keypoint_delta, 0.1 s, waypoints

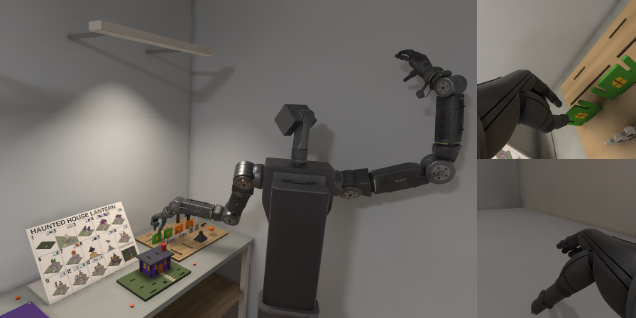R 622 -142 1184, -16 6 99, -45 -89 -2, 81, tips 13 -10 103, 18 89 104, 3 90 105, -11 90 102, -24 88 86. L -396 731 1475, -21 96 -19, 84 8 -53, 6, tips 13 -26 105, 13 -53 106, 5 -36 62, -8 -34 55, -18 -33 50. Base. Camera 818, 1 21 98, 100 -6 0

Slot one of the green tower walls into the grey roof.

R500499500500502500501502501i500500500m500500500r500500500l500500500 L500506500496500503503500498i500500500m500500500r500500500l500500500 B500500500
